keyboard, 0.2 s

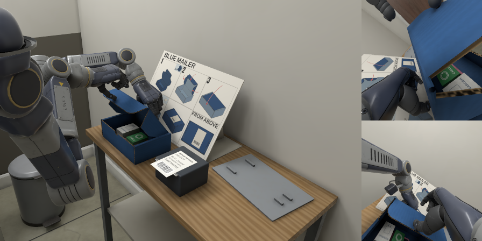R -186 393 946, 37 83 41, 65 -55 53, 26, tips 15 19 124, 15 75 125, 6 44 74, -10 40 66, -21 39 59. L -93 534 1031, 18 98 4, -63 9 77, 32, tips 15 -14 124, 15 -79 125, 6 -43 75, -10 -40 66, -21 -39 60. Base. Camera 1402, 2 46 89, 100 -4 0

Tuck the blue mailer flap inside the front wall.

R> a2 f11 s2 L> x1
